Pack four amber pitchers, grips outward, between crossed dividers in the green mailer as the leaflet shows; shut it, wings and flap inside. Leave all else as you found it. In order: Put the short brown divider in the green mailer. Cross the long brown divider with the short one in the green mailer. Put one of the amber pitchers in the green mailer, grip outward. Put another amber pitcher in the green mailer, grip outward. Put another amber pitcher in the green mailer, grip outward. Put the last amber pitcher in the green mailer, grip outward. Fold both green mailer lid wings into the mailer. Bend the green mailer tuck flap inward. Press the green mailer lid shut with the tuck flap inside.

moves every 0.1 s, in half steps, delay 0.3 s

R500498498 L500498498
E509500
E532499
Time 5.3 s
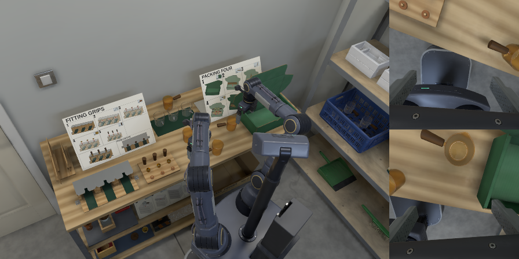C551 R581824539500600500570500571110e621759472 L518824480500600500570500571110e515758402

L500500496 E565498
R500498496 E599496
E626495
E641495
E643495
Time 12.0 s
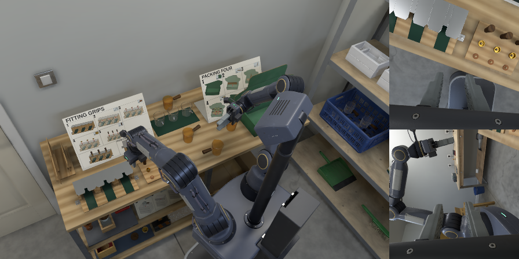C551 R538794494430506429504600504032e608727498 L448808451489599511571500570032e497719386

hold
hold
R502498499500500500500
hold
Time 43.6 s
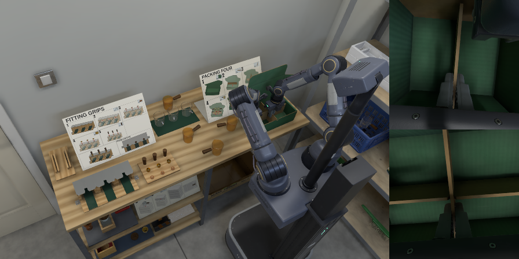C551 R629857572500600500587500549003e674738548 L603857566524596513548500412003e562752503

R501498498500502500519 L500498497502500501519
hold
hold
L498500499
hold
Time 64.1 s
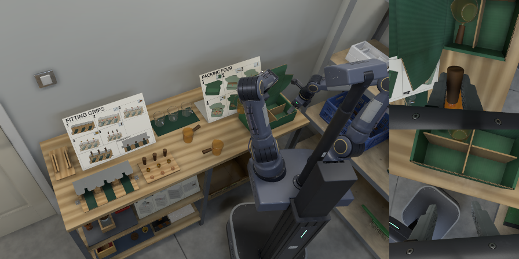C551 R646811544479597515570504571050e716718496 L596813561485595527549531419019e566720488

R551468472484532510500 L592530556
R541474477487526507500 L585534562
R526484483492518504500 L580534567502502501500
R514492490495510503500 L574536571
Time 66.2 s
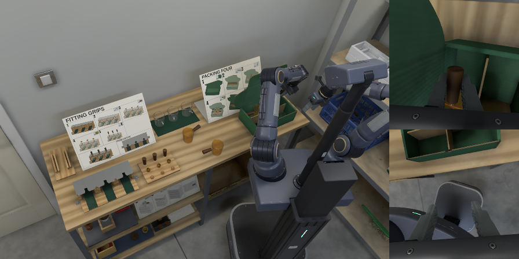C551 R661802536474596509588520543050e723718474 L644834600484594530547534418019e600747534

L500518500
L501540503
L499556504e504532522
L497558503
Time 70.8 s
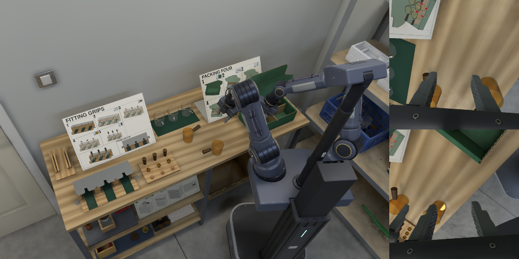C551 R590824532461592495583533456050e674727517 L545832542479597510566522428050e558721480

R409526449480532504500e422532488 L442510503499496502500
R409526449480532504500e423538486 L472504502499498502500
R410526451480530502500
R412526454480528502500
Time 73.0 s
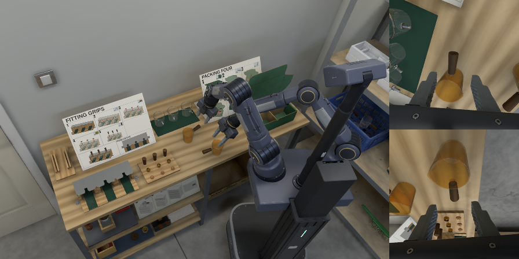C551 R543838508451586485545510411050e636746508 L524836544477597506570521431050e553725485

R464564487
R469554491502500501500
R478544491
R483530493
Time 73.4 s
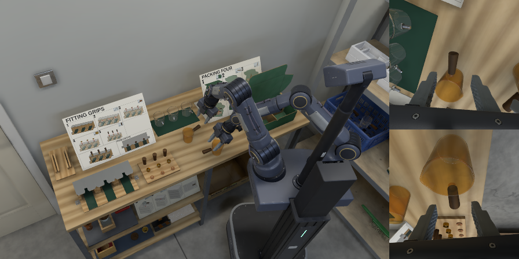C551 R535851506452586485545510411050e627757507 L524836544477597506570521431050e553725485

R493516496
hold
R503498499
R503498499500500500460
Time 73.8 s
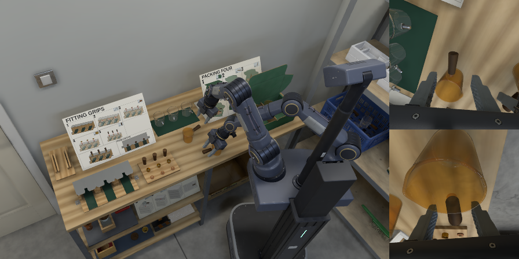C551 R530859504452586486545510411050e622763505 L524836544477597506570521431050e553725485

R503498499500500500460
R503498499500500500460
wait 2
R501498498499500502465
hold
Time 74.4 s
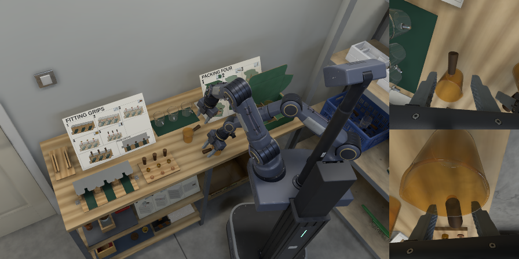C551 R530860504452586486545510411042e622763505 L524836544477597506570521431050e553725485

hold
hold
hold
hold
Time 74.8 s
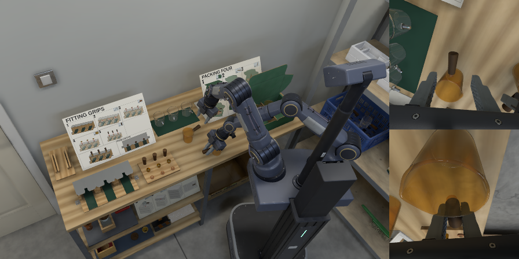C551 R530859504451586485545510411020e623764506 L524836544477597506570521431050e553725485

hold
R503480499 L499498497
R503458499 L497496497500498500500
R504432499
R512418502 L501498496
R529424515
R549446530e544452526
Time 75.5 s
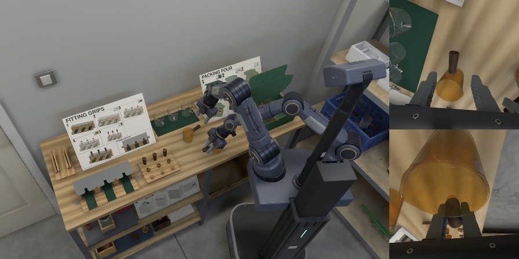C551 R530852505451586485545510411020e625759505 L523836544477597506571520432050e553725485

R572472545501500498500e553458544
R583482555
R589488557500498500500
R591490558
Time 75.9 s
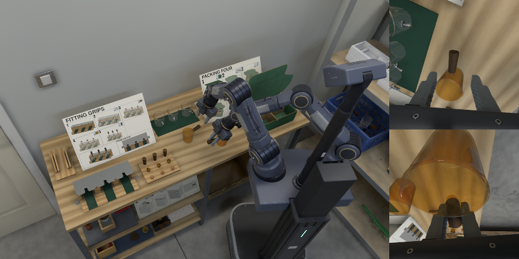C551 R539841511451586486544511411020e634748509 L523836544477597506570520432050e553725485

R591490558
R582490553501498498500
R565492541
R547494529
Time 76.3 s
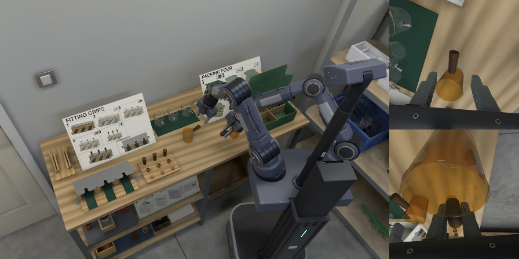C551 R556839521451586485545511411020e645743517 L523836544477597506570520432050e553725485

R526496512
hold
R503498499
hold
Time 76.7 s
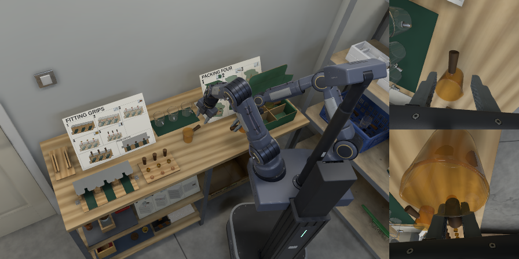C551 R568838530452586485546511412020e657739524 L523836544477597506570520432050e553725485

L503502499
L498520499499502502500
L489542501499504502500
L484562503502504501500e470532537
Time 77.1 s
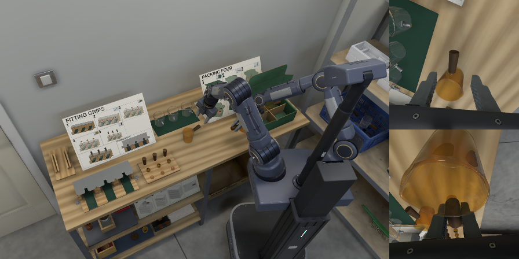C551 R568838530452586485546511412020e657739524 L523836544477597506571520432050e553725485

L482572503502504501500
L483572501
L487562502
L491546501
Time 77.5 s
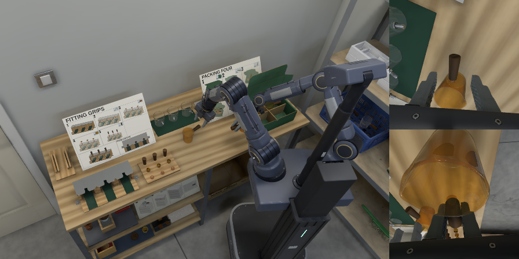C551 R568838530452586485546511412020e657739524 L520848544477597506568521430050e548731492

L494534500
L496518499
hold
hold
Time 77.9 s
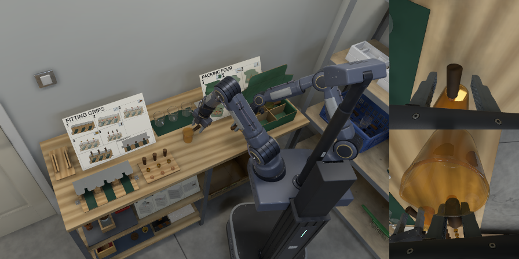C551 R568838530452586485546511412020e657739524 L517858545477597506568521430050e545736498

L503498499500500500460
L503498499500500500460
L503498499500500500460
L503498499500500500460
L503498499500500500472
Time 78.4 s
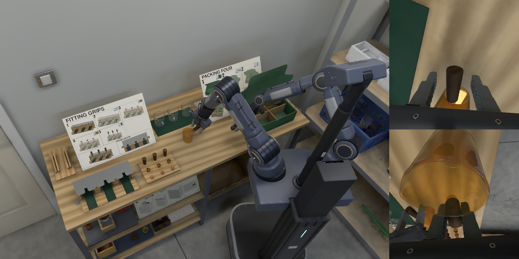C551 R568838530452586485546511412020e657739524 L517860545477597506568521430049e544737500

hold
hold
hold
hold
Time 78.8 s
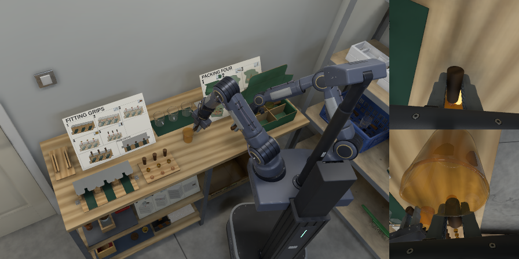C551 R568838530452586485546511412020e657739524 L517860545477597506568521430019e544737500

hold
R511482504 L503480499
R520464510 L503460499
R534444519 L503434497
R544432526 L503424497
R554430534 L501430498
R563442540 L501448498
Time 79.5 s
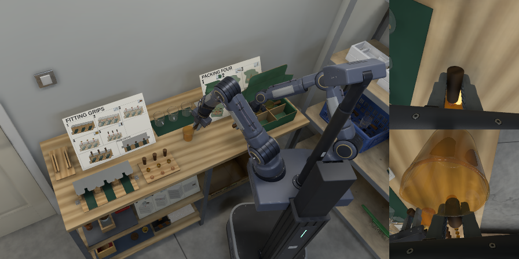C551 R571831532452586485546511412020e662735523 L517853545477597506568521430019e546734495

R565476541 L503472499
R566508544501498498500
R568534544e541516536
R570546545e542522540 L501498498
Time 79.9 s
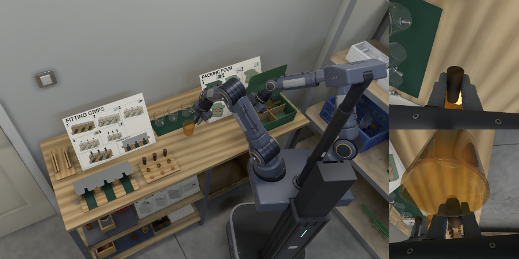C551 R582820539451586485546511412020e672731522 L517842545477597506568521430019e548729489

R572548545e541522536
R569540542
R554528534
R541520523
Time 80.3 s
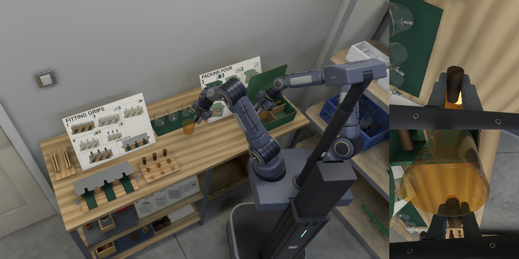C551 R596828549452587485547510412020e681733528 L517842545477597506568521430019e548729489

R522510511501498498500
hold
hold
hold
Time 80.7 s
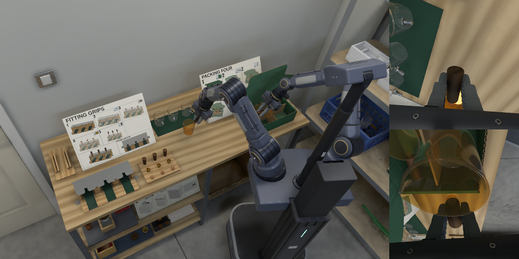C551 R606834555452587485547510412020e688736533 L517842545477597506568521430019e548729489

R503516499500502500500
R503538499
R503554499
R503560499
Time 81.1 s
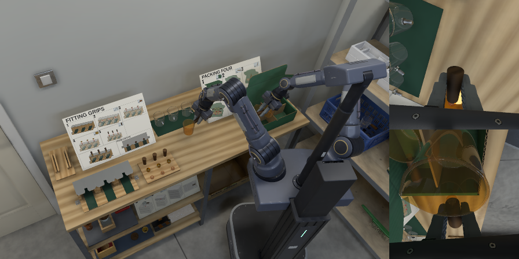C551 R606835555453587485547510412020e688736533 L517842545477597506568521430019e549729489

R503560499
R504560499
R504552499
R503542497
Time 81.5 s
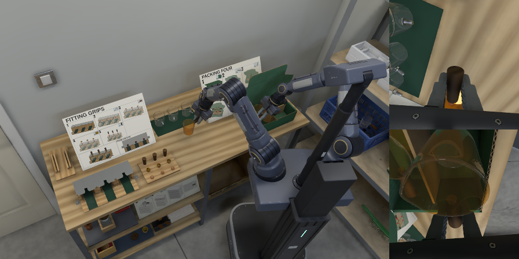C551 R606847555453587485547510412020e685743539 L517842545477597506568521430019e549729489

R503530497
R503522499500500500510
R503512499500500500506
hold
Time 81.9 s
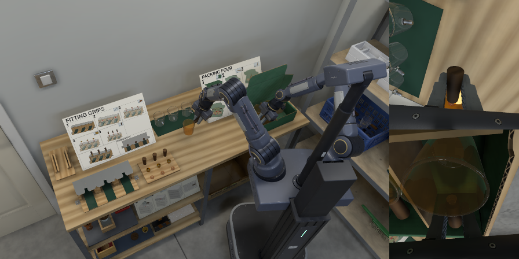C551 R606856555453587485547510412020e683748542 L517842545477597506568521430019e549729489

hold
hold
hold
hold
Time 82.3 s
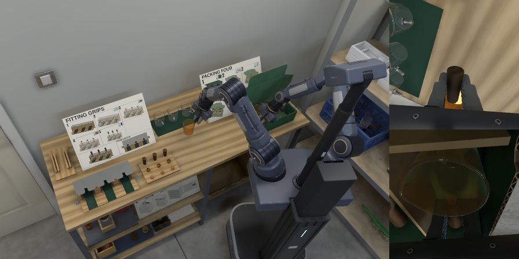C551 R606859555453587485547510412025e683750544 L517842545477597506568521430019e549729489

hold
R510482501 L523492501499502502500
R520464504 L547488504499504502500
R531444508 L577480507500504500500
R539434508502498501524 L595476511500506500500
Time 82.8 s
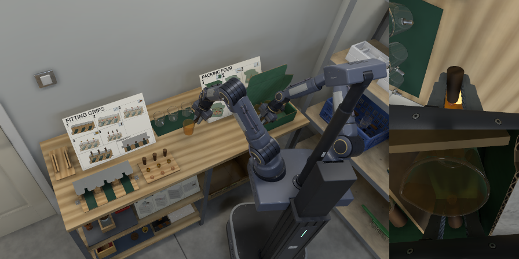C551 R606858556453587485547510412026e683749543 L518842545477597506568521430019e549729489

R547424498506490502500 L605472512500506500500
R555418486509482505500 L610472511500506500500
R554426473515474507500 L610470509501506498500
R550440467517470505500e566466458 L608470509500506500500
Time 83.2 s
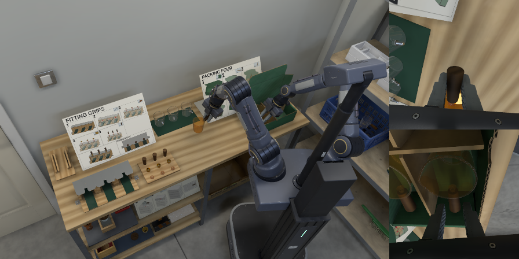C551 R614845557453587485549512414026e692740537 L536838547477597507565521427019e555725488

R545446464519468506500 L608470509500506500500
R543448461519468508500 L608470509500506500500
R543450461519468508500 L609468507501506498500
R543448461519468506500 L608468504499506497500
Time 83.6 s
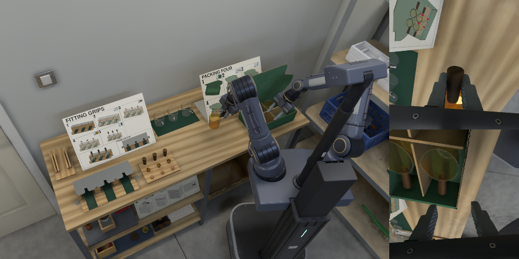C551 R624831551452587486564524427050e706732527 L559832550477597509562522425019e560722487

R543446461519468506500 L608466504498506499500
R542446461519470506500 L608466504500506500500
R542448461519470506500 L608472509500506500500
R542450461519468506500 L606480516500506500500e527510548
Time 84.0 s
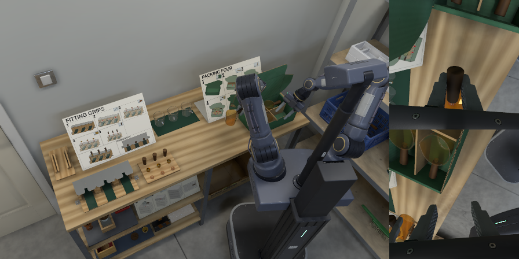C551 R633820543451586487577537448050e716726514 L581825551478597509559521422019e564721490

R543454463517468505500 L606488524500506500500e533516563
R543458461519468506500 L607496533501508498500
R542466461519468506500 L605506539501508498500
R542472461519468506500 L598512543500506500500
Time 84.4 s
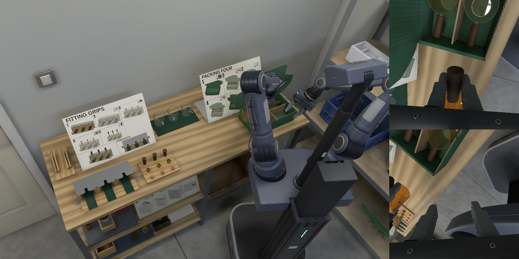C551 R641811536450586488584545469050e722722502 L601821553478597510556521420019e569722496

R542474461519468506500 L596518549502506501500
R542478461519468506500 L594524554503506499500
R541484462519470506500 L592528556503506499500
R538488466517472505500 L587530556500504500500
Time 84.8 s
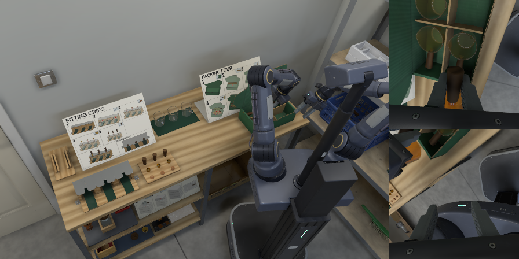C551 R651804528449585489586552498050e723718478 L625823563479597511552521417019e583729515

R530492472514476502500 L581532557500504500500
R519494479510484501500 L575532557503506499500
R509496486506490502500 L559528548
R502498494 L540520533
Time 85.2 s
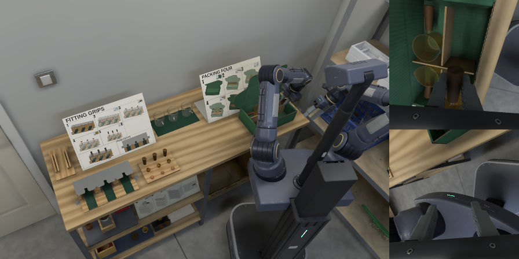C551 R659801521448584490582553522050e718717463 L644830575479597511549520415019e598739527

L518508516500502500500
L505500506
hold
hold
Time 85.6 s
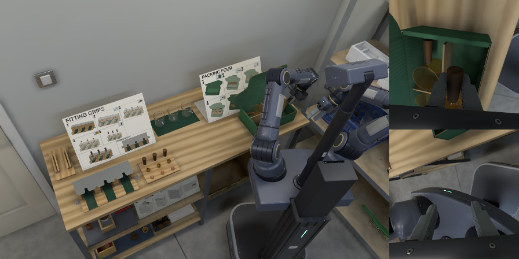C551 R660801520447584490580554527050e718717460 L653834583480597512547521414019e607747532

L499498497
hold
R497500497
L497498497
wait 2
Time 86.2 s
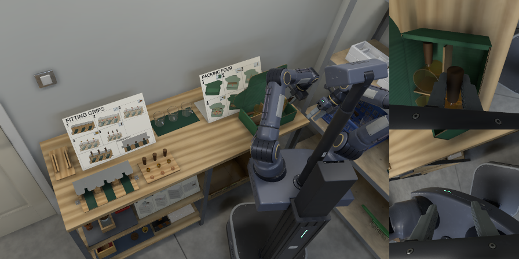C551 R660801520447584489580553527050e718717460 L653834583480597513547521414019e607747532

hold
L497518497502500501500
L497538497
L497554497
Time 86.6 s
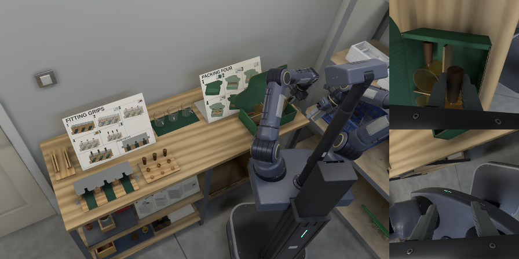C551 R660801520447584489580553527050e718717460 L653834583480597513547521414019e607747532

L499558497
L499562497e506532521
L499560497
L499552497
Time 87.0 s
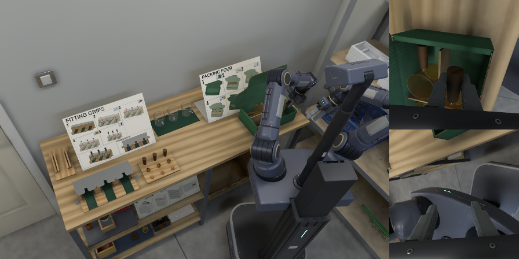C551 R660801520447584489580553527050e718717460 L653843583480597513547521414019e608749534

L499544497
L499532497
L498522499501500498510
L498510499501500498507
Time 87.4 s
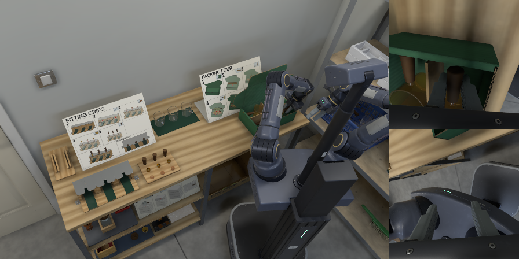C551 R660801520447584489580553527050e718717460 L653856583480597513547522414019e610756538

L499502497
hold
L499500497
hold
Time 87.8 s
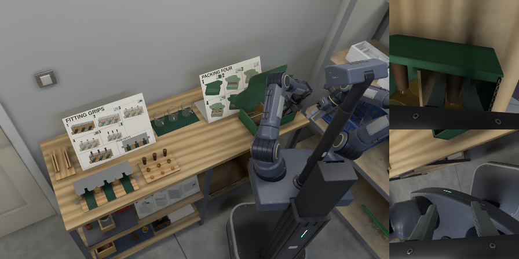C551 R660801520447584489580553527050e718717460 L653859583480597513547521414021e611758539

hold
hold
L502480494
R500500500500500500490 L506462494
R505500516504494499500 L511444491
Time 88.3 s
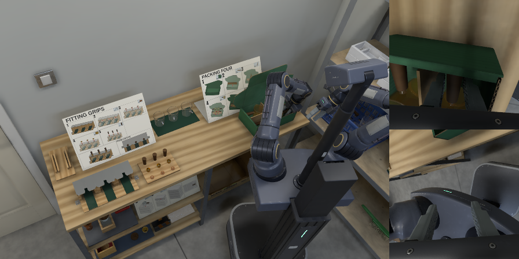C551 R660801520447584489580553527050e718717460 L653860583480597513547521414026e611758539

R513502538510488501500 L510430488500500500514
R523502566516478503500 L500414485
R530504585519474506500 L484406483
R533504596522470505500 L462406482
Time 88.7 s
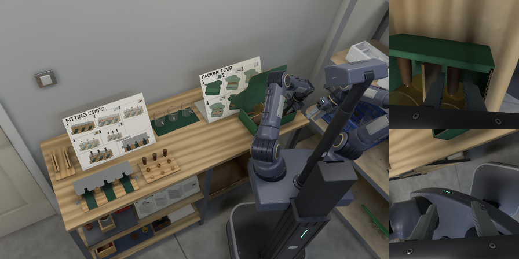C551 R660801521447584489580553528050e718717462 L654853582480597514547521414026e610754537

R534504594524470505500 L443414482
R535504597524468503500 L433416481e436452463
R537504597524468503500 L431418481e437458461
R535504597524468505500 L430420482
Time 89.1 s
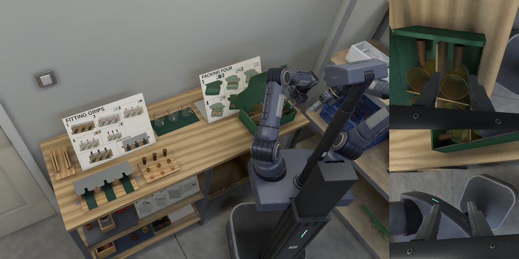C551 R667802540446584490569550552040e724718482 L650833579481597514547522414040e602741528

R532504587522472505500 L432422483
R526504571518478503500 L430420482
R518502550512484502500 L430420482
R507500525508492500500 L431420481
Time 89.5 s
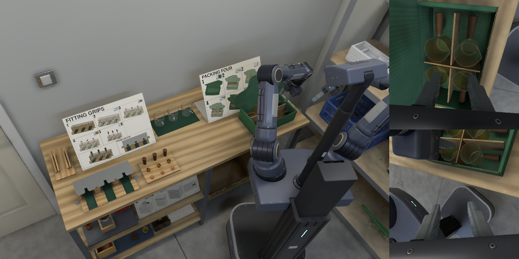C551 R674803558445583491555543571040e727722494 L638818576481597514547521414040e591734522

L431420481
R499498497 L431422481
L434426484
L449442488
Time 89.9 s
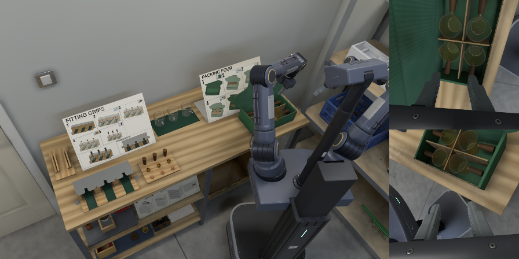C551 R679804570445583493545537581040e730726503 L622799572481597514547521414040e578725508

L465458491
L483480493
L493492496
R499498497
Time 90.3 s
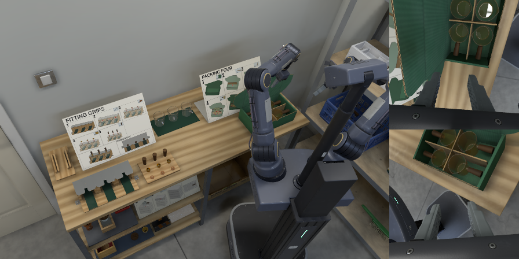C551 R679804570445583493545537581040e730726503 L610786569481597514547521414040e573722499

hold
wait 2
B499498503
B496490515
B493479531
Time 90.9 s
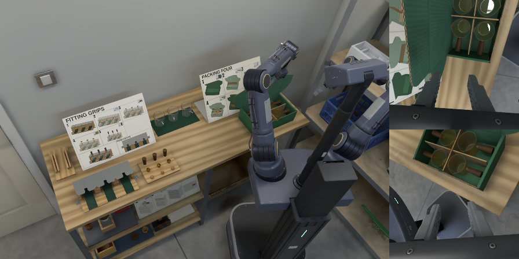C551 R679804570445583493545537581040e730726503 L609784569481597513547521414040e573722499

B489469547
B487461559
B485455568
B485454571
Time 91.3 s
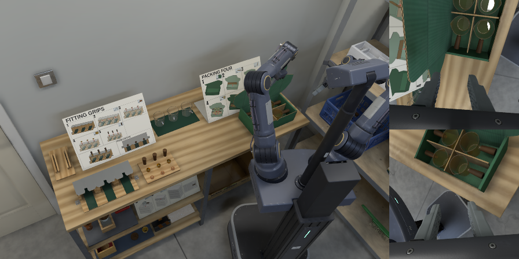C551 R677804570446583491542537583040e732726505 L607784566480597512551521416040e575722494

B486454572
B487457566
B488463557
B490473542
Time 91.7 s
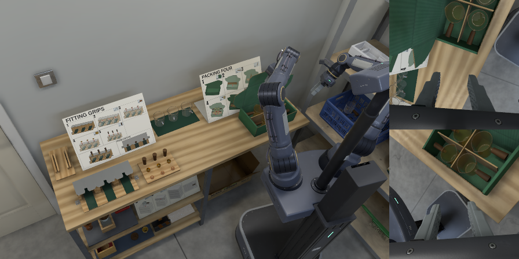C551 R674804570448583481525537590040e739726517 L606784554478597509565521427040e587722477

B493482527
B497493511
hold
hold
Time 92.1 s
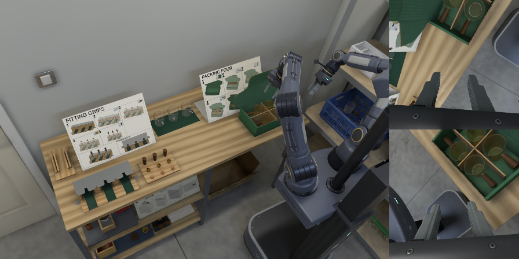C551 R671804570452583472509537593040e744726530 L607784542477597505577521440040e602722463

hold
hold
R504486483507500501500 L508496478507502501500
R506470466517502502500 L515494455514502499500
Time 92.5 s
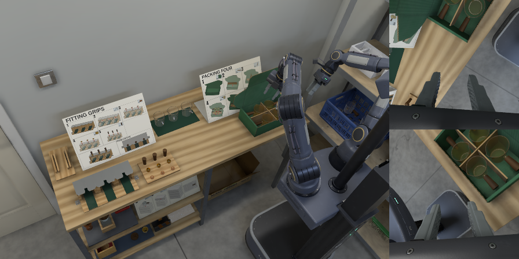C551 R670804570453583471508537593040e744726530 L606784542477597504578521441040e602722463

R512448444527504505500 L525490426523504498500
R515436431533504505500 L532488409527508497500
R519434426536504507500 L536488398528510495500
R523438425537502509500 L533490396525512493500
